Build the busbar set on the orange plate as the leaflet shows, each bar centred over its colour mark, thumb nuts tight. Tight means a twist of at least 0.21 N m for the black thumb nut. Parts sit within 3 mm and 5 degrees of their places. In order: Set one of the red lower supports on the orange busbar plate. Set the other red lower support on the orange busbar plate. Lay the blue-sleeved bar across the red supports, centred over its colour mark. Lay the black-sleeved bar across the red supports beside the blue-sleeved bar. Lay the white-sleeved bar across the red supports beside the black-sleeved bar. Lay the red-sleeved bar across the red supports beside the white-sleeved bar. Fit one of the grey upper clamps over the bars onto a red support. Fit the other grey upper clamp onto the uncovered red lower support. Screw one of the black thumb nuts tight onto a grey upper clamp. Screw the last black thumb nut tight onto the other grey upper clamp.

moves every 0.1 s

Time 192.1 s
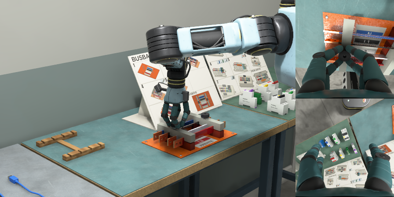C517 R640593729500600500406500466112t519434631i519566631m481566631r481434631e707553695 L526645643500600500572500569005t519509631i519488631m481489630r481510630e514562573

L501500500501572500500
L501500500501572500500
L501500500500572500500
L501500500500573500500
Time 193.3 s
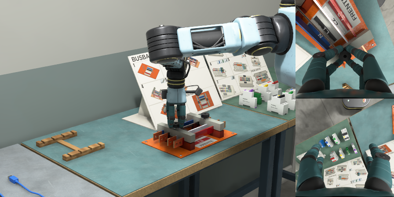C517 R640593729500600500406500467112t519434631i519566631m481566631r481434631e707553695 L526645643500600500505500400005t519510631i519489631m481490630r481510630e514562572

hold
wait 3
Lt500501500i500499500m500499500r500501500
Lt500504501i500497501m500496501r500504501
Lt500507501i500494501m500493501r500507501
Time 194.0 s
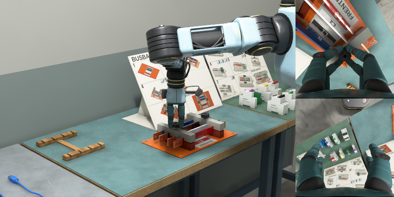C517 R640593729500600500406500467112t519434631i519566631m481566631r481434631e707553695 L526645643500600500499500400006t519511631i519488631m481489630r481511630e514562572

Lt499508500i500493500m500493501r500508501
Lt499507500m500493501
Lt500503500i500497500m500497500
Lt500501500
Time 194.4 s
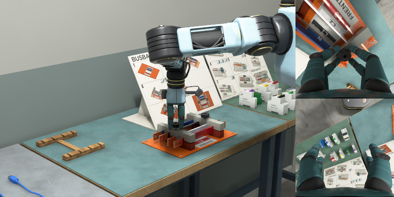C517 R640593729500600500406500466112t519434631i519566631m481566631r481434631e707553695 L526645643500600500499500400021t519519631i519482631m481481631r481519631e514562572

hold
L501499500500497500500
L501498499500492500500
L501498499500477500500
L501498499500457500500
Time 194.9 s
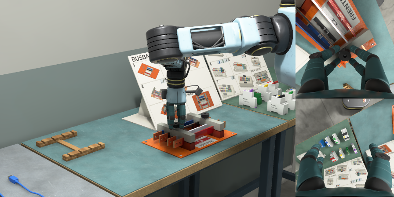C517 R640593729500600500406500467112t519434631i519566631m481566631r481434631e707553695 L526645643500600500513500401021t518519631i519481631m481482631r481519631e514562572

L501499499500440500500
L501499500500430500500
L501499499500426500500
L501499499500425500500
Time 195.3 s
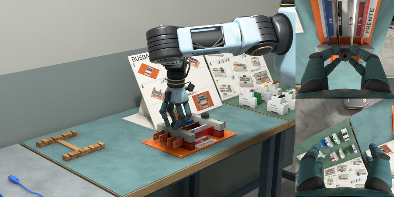C517 R640593729500600500406500467112t519434631i519566631m481566631r481434631e707553695 L526645643500600500577500436021t518519631i519481631m481481631r481519631e514562572

L501499499500424500500
L501500499500424500500
L501500499500424500500
L501500500500425500500
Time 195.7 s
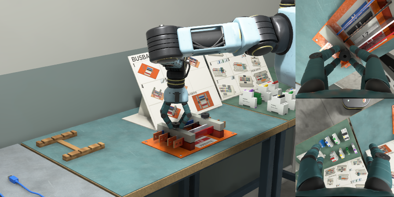C517 R640593729500600500406500466112t519434631i519566631m481566631r481434631e707553695 L526645643500600500599500514021t518519631i519481631m481481631r481519631e514562572

L501499500500425500500
L501499500500424500500
L501499499500424500500
L501499499499424500500
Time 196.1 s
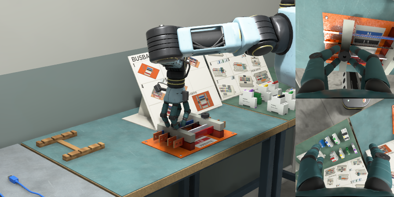C517 R640593729500600500406500467112t519434631i519566631m481566631r481434631e707553695 L526645643500600501557499582021t518519631i519481631m481481631r481519631e514562572

L501499499499425500500
L501499499499425500500
L501500499500424501500
L501500499500424501500
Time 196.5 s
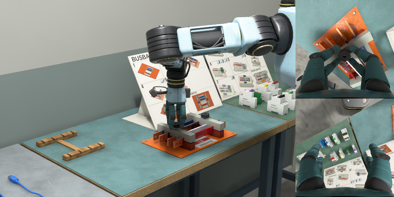C517 R640593729500600500406500467112t519434631i519566631m481566631r481434631e707553695 L526645643500600500478500597021t518519631i519481631m481481631r481519631e514562572

L501500499500424501500
L501499500500424500500
L501499500500424500500
L501499500500424500500
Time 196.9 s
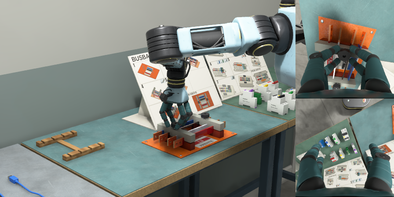C517 R640593729500600500406500467112t519434631i519566631m481566631r481434631e707553695 L526645643500600500413500549021t518519631i519481631m481481631r481519631e514563573

L501499499500425500500
L501499499500425500500
L501499499500425500500
L501499499500424500500
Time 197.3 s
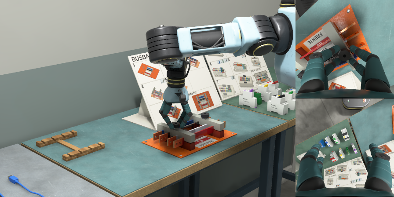C517 R640593729500600500406500467112t519434631i519566631m481566631r481434631e707553695 L526645643500600500402500479021t518519631i519481631m481481631r481519631e514563573

L501500499500436500500
L501500499500459500500
L501500500500480500500
L501499500
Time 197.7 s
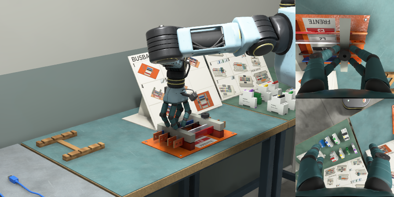C517 R640593729500600500406500467112t519434631i519566631m481566631r481434631e707553695 L526645643500600500429500430021t518519631i519481631m481481631r481519631e514563573

hold
L501499499
Lt500495500i500505500m500505500r500494500
hold
Lt500495500i500505500m500505500
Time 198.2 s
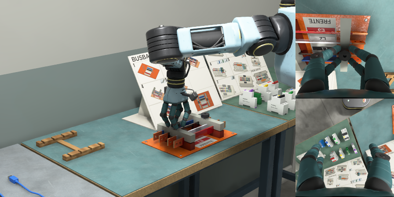C517 R640593729500600500406500466112t519434631i519566631m481566631r481434631e707553695 L526645643500600500429500429015t518516631i519484631m481484631r481515631e514563573

Lt500495500i500505500m500505500r500495500
Lt500493497i500511496m500510496r500489496
Lt500485493i500521490m500521490r500479490
L501499500500501500500t500488495i500517492m500517492r500483492
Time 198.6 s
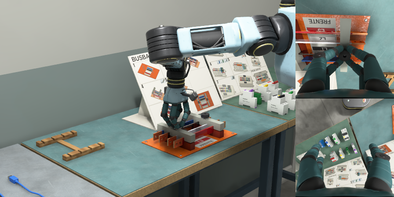C517 R640593729500600500406500467112t519434631i519566631m481566631r481434631e707553695 L526645643500600500429500430003t519510630i519490630m481492629r481508630e514563573

L501499500500506500500t500490496i500516492
L501499499500514500500m500514493r500485492
L501499499500533500500t499493497i500514494m500512495r500487494
L501499499500552500500t499494498i500512495m500510496r500489495
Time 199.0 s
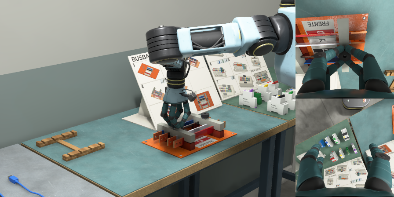C517 R640593729500600500406500466112t519434631i519566631m481566631r481434631e707553695 L526645643500600499420500440000t519507629i519491630m481493629r481507630e514563573

L501499499500566500500t499495498i500511495m500508496r500490495
L501499499501573500500m500509496r500489495
L501499499501575500500
L501499499500575500500i500511495
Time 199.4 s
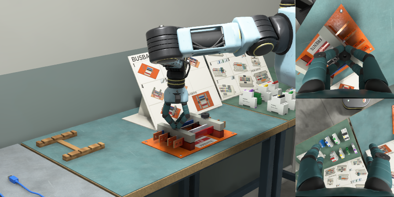C517 R640593729500600500406500467112t519434631i519566631m481566631r481434631e707553695 L526645643500600500400500510001t519508629i519491630m481493629r481508630e514563573

L501499500500575500500i500510496m500508497r500491496
L501499500500575500500t499496498i500509496m500507497
L501499500501576500500t499497499r500492497
L501499499501576500500i500508496m500506497r500493497
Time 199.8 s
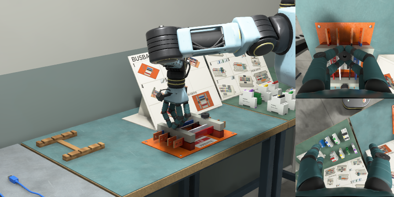C517 R640593729500600500406500467112t519434631i519566631m481566631r481434631e707553695 L526645643500600500440500580001t519508629i519491630m481492630r481508630e514563573

L501499499501576500500i500508497m500506498
L500499500500576500500m500505498r500493497
L500499500500576500500t499497499i500507497r500494497
L500499500500576500500m500505498r500494498
